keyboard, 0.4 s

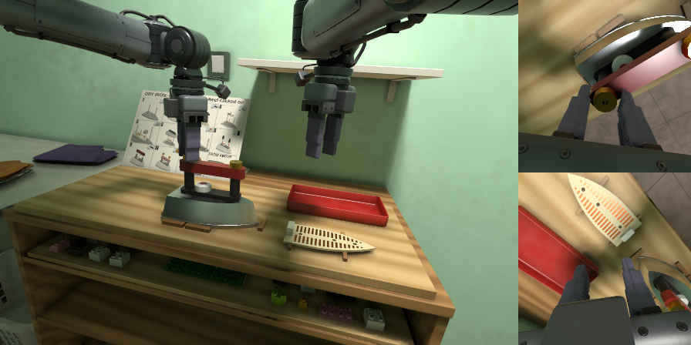R 131 117 523, 0 100 0, -76 0 -65, 42. L -143 155 575, -1 100 0, 54 0 -84, 35. Base. Camera 321, 2 31 95, 100 -7 0

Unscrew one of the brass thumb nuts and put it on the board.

L> x35
